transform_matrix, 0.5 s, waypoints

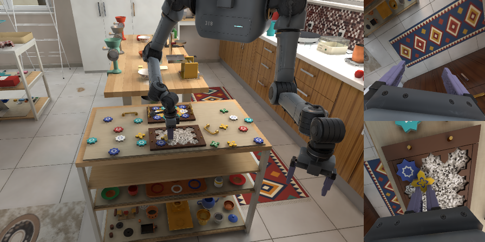R 238 -186 47, 0 0 -100, -79 -61 0, 15. L 462 456 211, 0 0 -100, 0 100 0, 94. Base. Camera 1159 368 785, -76 -40 -51, -48 88 2
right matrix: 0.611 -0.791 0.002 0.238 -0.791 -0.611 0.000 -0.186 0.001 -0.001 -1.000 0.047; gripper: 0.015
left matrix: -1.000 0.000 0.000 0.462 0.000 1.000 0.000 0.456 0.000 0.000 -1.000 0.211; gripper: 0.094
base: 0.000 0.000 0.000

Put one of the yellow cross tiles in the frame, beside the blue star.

right matrix: 0.612 -0.791 0.002 0.238 -0.791 -0.612 0.001 -0.186 0.001 -0.002 -1.000 0.036; gripper: 0.030
left matrix: -1.000 0.000 0.000 0.462 0.000 1.000 -0.001 0.456 0.000 -0.001 -1.000 0.211
